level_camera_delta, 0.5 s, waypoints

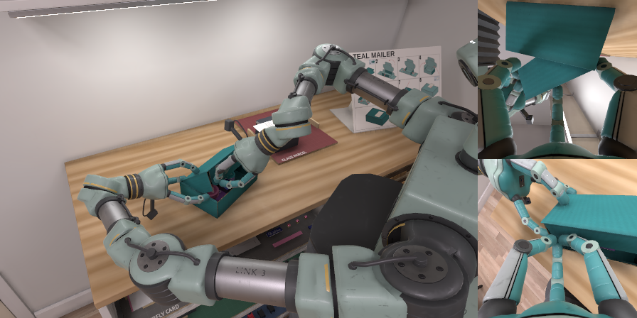R -31 529 590, -66 75 4, 65 54 54, 4, tips 0 -10 146, 8 6 147, -8 5 147. L -108 549 622, 80 25 55, -56 64 52, 85, tips 0 70 147, 60 -35 146, -11 -6 148. Base. Camera 650, 2 62 79, 100 -3 0

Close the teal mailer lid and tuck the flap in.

R504513497501500502503t500500500i505500501m500500500 L504506496506508516484t500499500i500500500m512502494 B500500500
